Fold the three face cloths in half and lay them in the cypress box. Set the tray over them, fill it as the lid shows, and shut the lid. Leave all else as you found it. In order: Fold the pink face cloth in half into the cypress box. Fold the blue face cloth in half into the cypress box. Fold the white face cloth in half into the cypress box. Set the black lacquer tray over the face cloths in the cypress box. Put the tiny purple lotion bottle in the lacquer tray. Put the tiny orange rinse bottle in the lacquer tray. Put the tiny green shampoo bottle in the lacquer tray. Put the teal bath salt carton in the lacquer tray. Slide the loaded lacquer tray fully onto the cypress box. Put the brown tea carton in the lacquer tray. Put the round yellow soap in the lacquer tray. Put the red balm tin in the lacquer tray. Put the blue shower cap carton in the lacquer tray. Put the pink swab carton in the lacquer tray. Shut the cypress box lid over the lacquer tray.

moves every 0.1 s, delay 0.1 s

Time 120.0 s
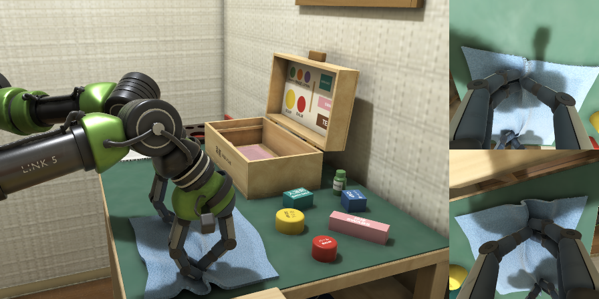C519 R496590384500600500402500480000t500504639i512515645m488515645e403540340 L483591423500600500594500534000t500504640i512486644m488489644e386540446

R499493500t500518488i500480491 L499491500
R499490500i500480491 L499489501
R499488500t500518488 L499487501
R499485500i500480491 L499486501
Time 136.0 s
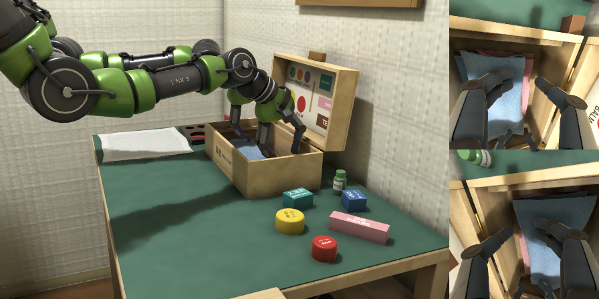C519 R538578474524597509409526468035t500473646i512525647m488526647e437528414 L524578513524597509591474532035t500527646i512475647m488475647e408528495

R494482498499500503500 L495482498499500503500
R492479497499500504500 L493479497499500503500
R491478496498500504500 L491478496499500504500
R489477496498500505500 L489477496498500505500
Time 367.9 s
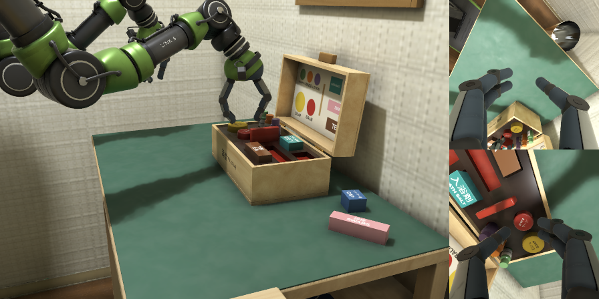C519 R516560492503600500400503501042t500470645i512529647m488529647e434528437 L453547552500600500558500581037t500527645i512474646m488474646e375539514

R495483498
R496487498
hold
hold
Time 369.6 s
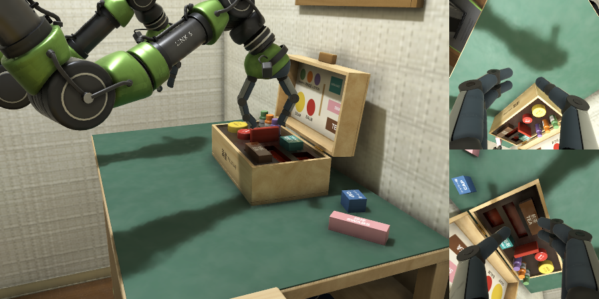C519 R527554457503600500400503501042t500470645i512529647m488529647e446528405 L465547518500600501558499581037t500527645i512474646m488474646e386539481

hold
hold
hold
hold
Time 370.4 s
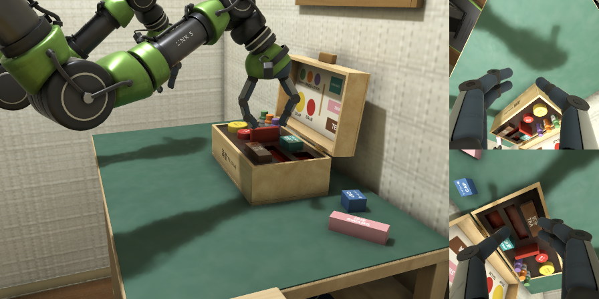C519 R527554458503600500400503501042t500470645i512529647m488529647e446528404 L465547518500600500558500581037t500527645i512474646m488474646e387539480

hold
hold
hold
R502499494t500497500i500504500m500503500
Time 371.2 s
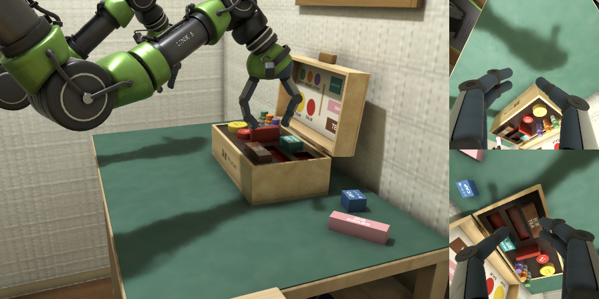C519 R528554456503600500400503501048t500467645i512532646m488532647e447528403 L465547518500600500558500581037t500527645i512474646m488474646e387539480

R512502477
R514503475502500499500
R516504476
R519504475502500498500
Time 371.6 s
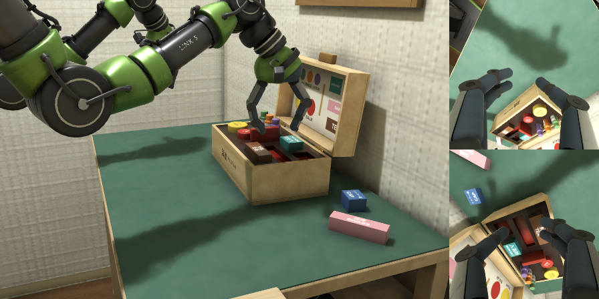C519 R532555448504600502400504501048t500467645i512533646m488532647e447529398 L465547518500600500558500581037t500527645i512474646m488474646e387539480

R520505476
R521506476502500498500
R521507477502500498500
R522508479
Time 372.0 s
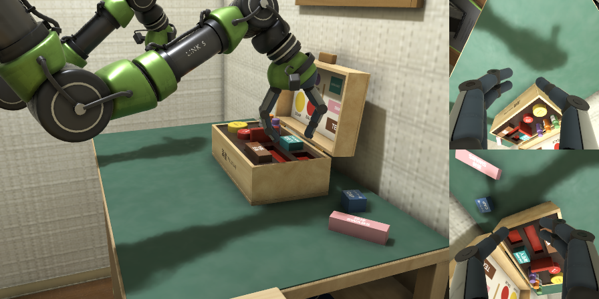C519 R538556442506600503400506501048t500467645i512533646m488532647e448529396 L465547518500600500558500581037t500527645i512474646m488474646e387539480

R523509480502499499500
R526511482502498499500
R528513483
R530515485501498499500
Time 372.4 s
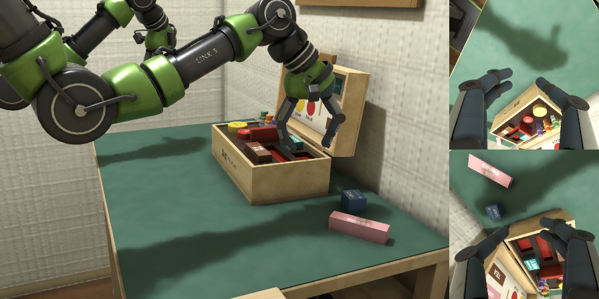C519 R545559436507600505400507500048t500467645i512533646m488532647e451529393 L465547518500600500558500581037t500527645i512474646m488474646e387539480

R530516487501498499500
R529518491501497498500
R528518495502497498500
R525518499
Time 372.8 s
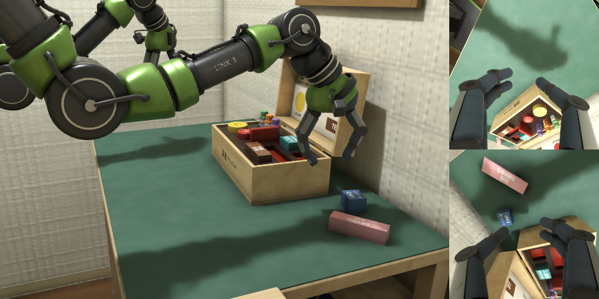C519 R554564432507600507400507498048t500467645i512533646m488532647e456527392 L465547518500600500558500581037t500527645i512474646m488474646e387539480

R523517502501497499500
R520517504
R517517506500497499500
R515516507
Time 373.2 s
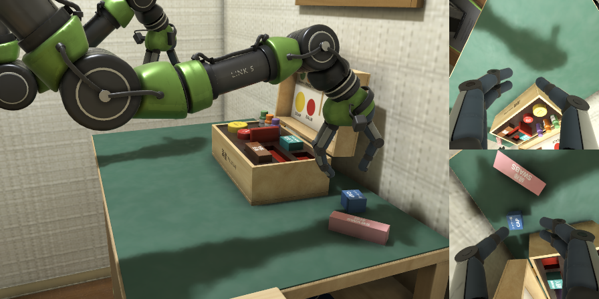C519 R562570432508599508400508495048t500467645i512533646m488532647e461523393 L465547518500600500558500581037t500527645i512474646m488474646e387539480

R513515508500498500500
R511513508500498500500
R508511508
R505507505
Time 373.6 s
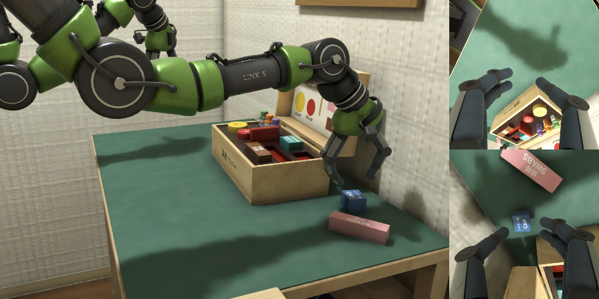C519 R567575435508599508401508493048t500467645i512533646m488532647e465520395 L465547518500600500558500581037t500527645i512474646m488474646e387539480

R502503503
hold
R499500500
hold
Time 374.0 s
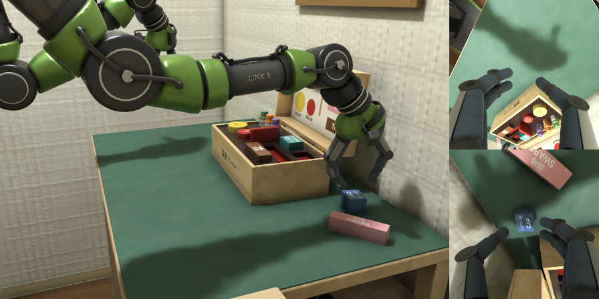C519 R568577436508599508401509492048t500467645i512533646m488532647e467518396 L465547518500600500558500581037t500527645i512474646m488474646e387539480

hold
R499501500
R500504502
R500507503
R500509504
R500510503
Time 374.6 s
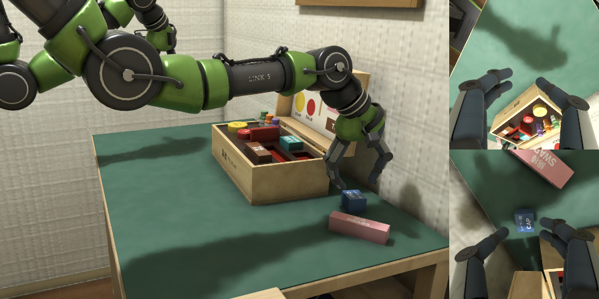C519 R568578437508599508401508492048t500467645i512533646m488532647e467518396 L465547518500600500558500581037t500527645i512474646m488474646e387539480

R499511502500499500500
R499512501
R499513501
R499513500
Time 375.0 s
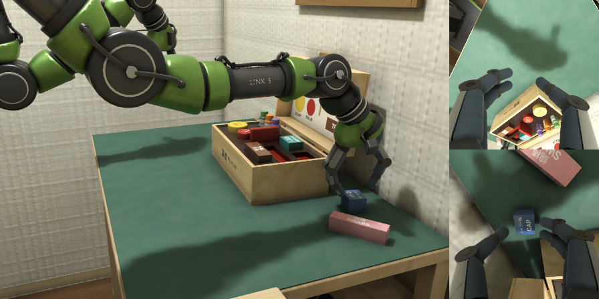C519 R569582438508599508401508491048t500467645i512533646m488532647e468517397 L465547518500600500558500581037t500527645i512474646m488474646e387539480

R499512500
R499511500
R499509500
hold
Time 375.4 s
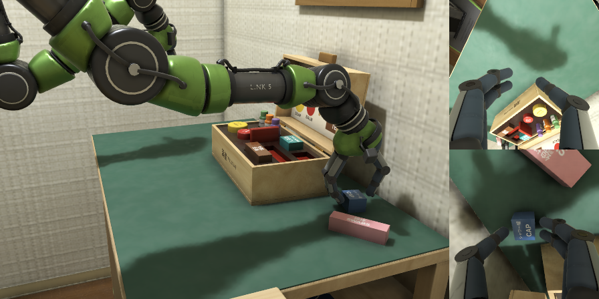C519 R569586438508599508401508491048t500467645i512533646m488532647e469516397 L465547518500600500558500581037t500527645i512474646m488474646e387539480

hold
hold
hold
R499499499t500504500i500495500m500494500
hold
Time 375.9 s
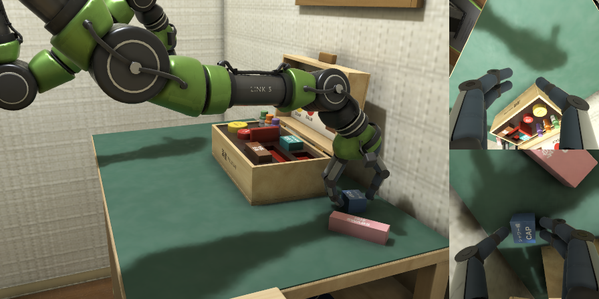C519 R569588438508599508401508491048t500467645i512533646m488532647e469516397 L465547518500600500558500581037t500527645i512474646m488474646e387539480

Rt500504500i500495500
Rt500504500i500495500m500494500
Rt500504500i500495500m500494500
Rt500504500i500495500m500494500
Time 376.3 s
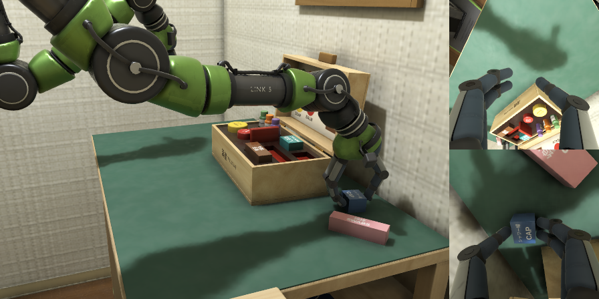C519 R569588438508599508401508491038t500471645i512527646m488526647e469516397 L465547518500600500558500581037t500527645i512474646m488474646e387539480

Rt500499500i500495500m500499499
Rt500501500i500499500m500498499
Rt500505499i500498499m500496499
Rt500509498i500497499m500494499
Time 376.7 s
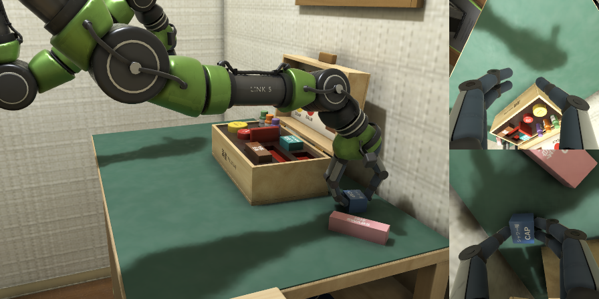C519 R569588438508599508401508491034t500472645i512524647m488523647e469516397 L465547518500600500558500581037t500527645i512474646m488474646e387539480

Rt500510497i500495498m500493498
Rt500508498i500494498
Rt500508498i500493498m500492498
hold
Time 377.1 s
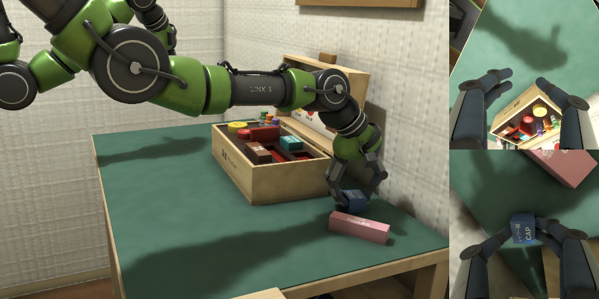C519 R569588438508599508401508491031t500474645i512523646m488523647e469516397 L465547518500600500558500581037t500527645i512474646m488474646e387539480

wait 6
R499496499
R499493498
R498489498
R498486497
R496485497
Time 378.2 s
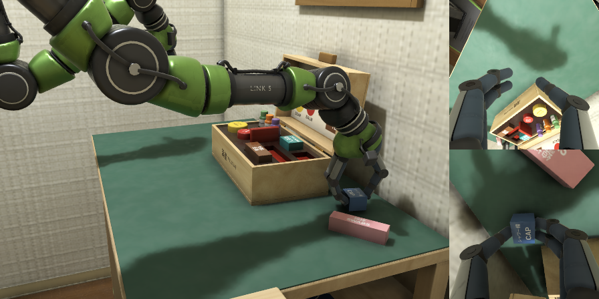C519 R569586438508599508401508491031t500474645i512523646m488522647e469516397 L465547518500600500558500581037t500527645i512474646m488474646e387539480

R496483497
R495482497
R494482497
R492482496500499500500
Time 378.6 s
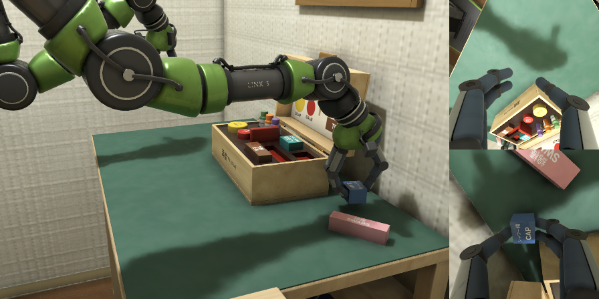C519 R568582437508599508401509491031t500474645i512523646m488522647e467518396 L465547518500600500558500581037t500527645i512474646m488474646e387539480

R489481496
R487480495
R484480495500499500500
R482480494500498500500
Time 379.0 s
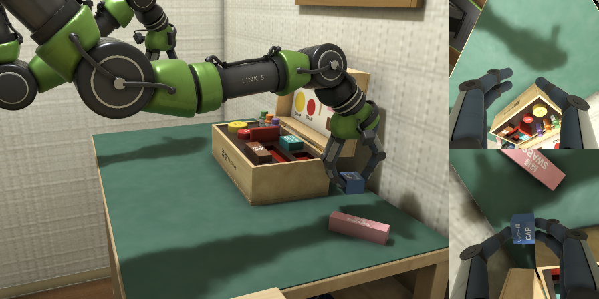C519 R565576436508599508401509490031t500474645i512523646m488522647e464521395 L465547518500600500558500581037t500527645i512474646m488474646e387539480

R480480494
R480480493499498500500
R480481494
R482482495499498500500
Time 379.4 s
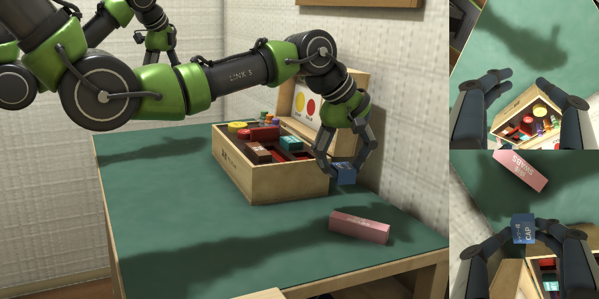C519 R560570434508599508401509489031t500474645i512523646m488522647e459525393 L465547518500600500558500581037t500527645i512474646m488474646e387539480

R482483497500497500500
R483484502500497500500
R482484507500496500500
R480485513500496500500
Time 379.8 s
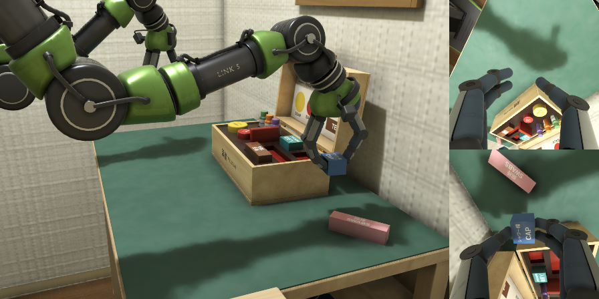C519 R555565433508599508401509486031t500474645i512523646m488522647e455527391 L465547518500600500558500581037t500527645i512474646m488474646e387539480

R480486518500495500500
R480488522500496501500
R482491523500496501500
R485494524500496501500
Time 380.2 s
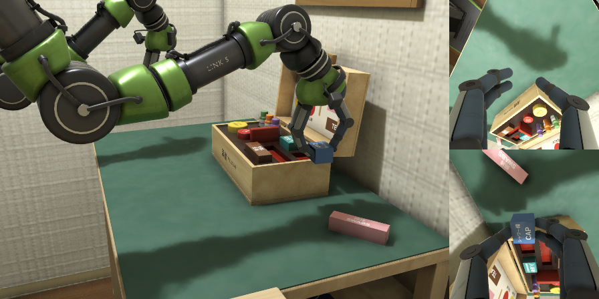C519 R549561438508599508402509482031t500474645i512523646m488522647e452528392 L465547518500600500558500581037t500527645i512474646m488474646e387539480

R489497524500496500500
R492499526500495500500
R495500526500495501500
R497501527
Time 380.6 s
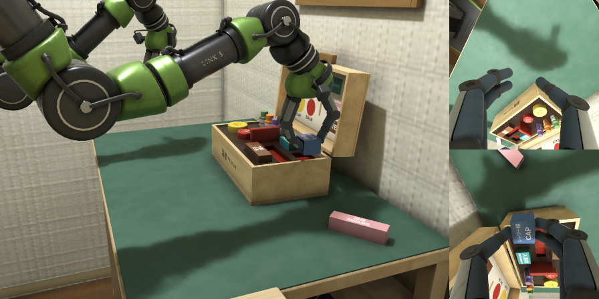C519 R545560445507599508403508477031t500474645i512523646m488522647e452528395 L465547518500600500558500581037t500527645i512474646m488474646e387539480

R499501525501496501500
R501502523501496500500
R501503519501496500500
R502504514
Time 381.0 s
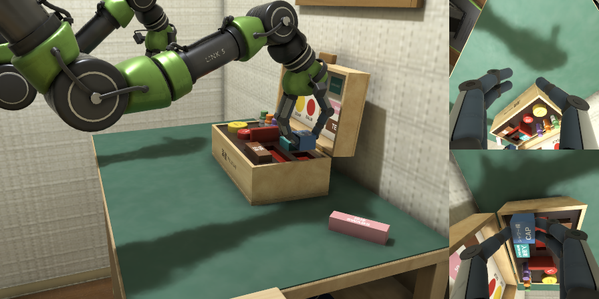C519 R545560454505599509404507473031t500474645i512523646m488522647e453526399 L465547518500600500558500581037t500527645i512474646m488474646e387539480

R502506510500498500500
R503509507
R503510505
R502511504
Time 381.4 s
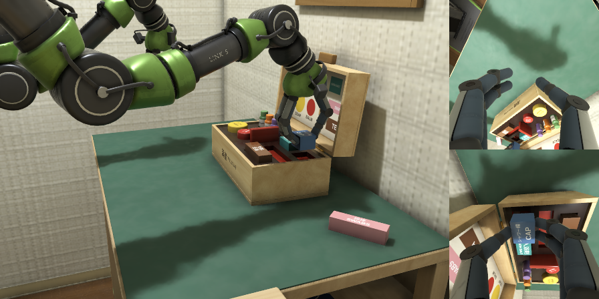C519 R546562458505599509405507471031t500474645i512523646m488522647e455525401 L465547518500600500558500581037t500527645i512474646m488474646e387539480

R502511502
R501508501
hold
hold
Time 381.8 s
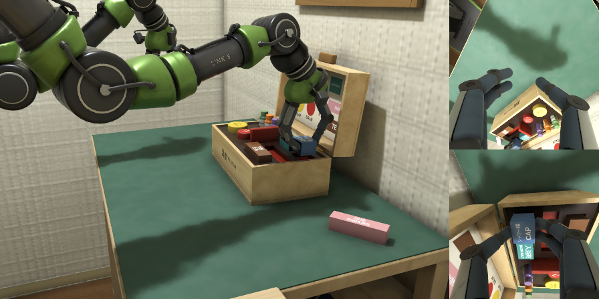C519 R546566459505599509405507470031t500474645i512523646m488522647e455524401 L465547518500600500558500581037t500527645i512474646m488474646e387539480

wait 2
R499500500
R499501500500500501500
R499501500500499501500
R499501501501499502500
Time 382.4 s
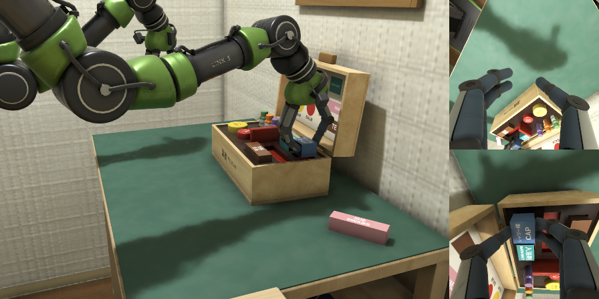C519 R547567459505599509405507470031t500474645i512523646m488522647e456524401 L465547518500600500558500581037t500527645i512474646m488474646e387539480

R499502500
hold
R499501500
hold
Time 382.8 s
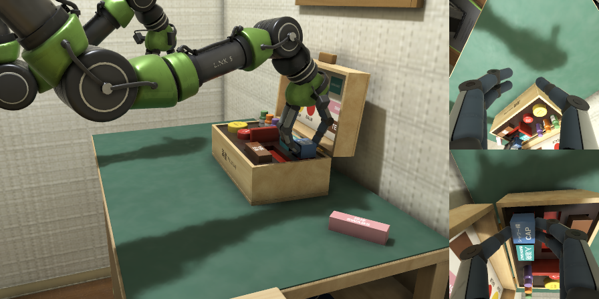C519 R547567459503599510405506470031t500474645i512523646m488522647e456524401 L465547518500600500558500581037t500527645i512474646m488474646e387539480

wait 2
R499500499
R499501499
R499502499
R499503499
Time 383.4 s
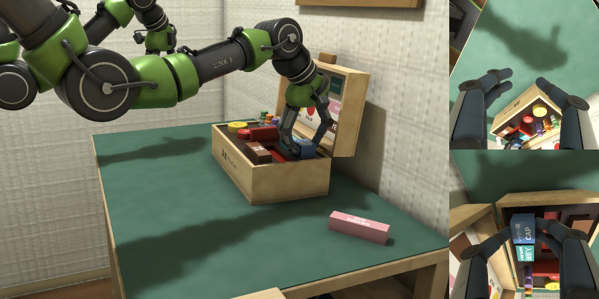C519 R547568459503599510405506470031t500474645i512523646m488522647e456524401 L465547518500600500558500581037t500527645i512474646m488474646e387539480

R499503499
R499503499
R500503499500499500500
hold
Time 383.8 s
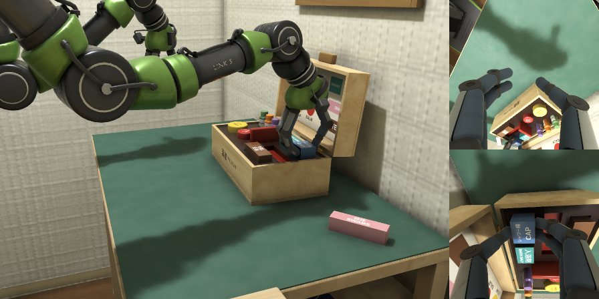C519 R546569459503599510405506470031t500474645i512523646m488522647e456524401 L465547518500600500558500581037t500527645i512474646m488474646e387539480

R500501500
R499500500
hold
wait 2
Rt500504499i500497499m500496499
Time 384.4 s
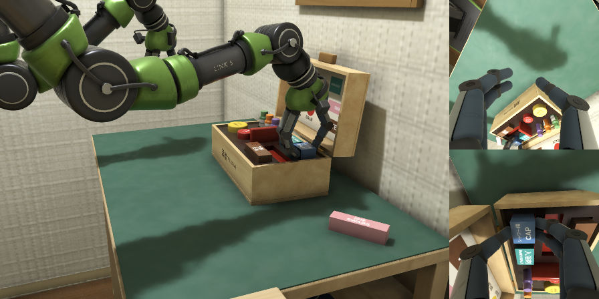C519 R547570459503599510405506469032t500474645i512524646m488523647e456524401 L465547518500600500558500581037t500527645i512474646m488474646e387539480

Rt500501500i500499500m500499500
Rt500498500i500502500m500502500
Rt500497500i500503500m500503500
Rt500497500i500504500m500503500
hold
Rt500499500m500504500
